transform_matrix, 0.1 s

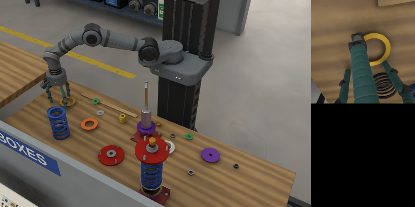R 492 -443 14, 0 0 -100, -56 83 0, 100. Base. Camera 1411 663 1159, -67 -37 -65, -50 87 2
matrix: -0.827 -0.563 0.001 0.492 -0.563 0.827 0.000 -0.443 -0.001 0.000 -1.000 0.014; gripper: 0.100
base: 0.000 0.000 0.000

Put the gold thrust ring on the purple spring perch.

matrix: -0.821 -0.571 0.001 0.492 -0.571 0.821 -0.001 -0.426 0.000 -0.002 -1.000 0.044; gripper: 0.097
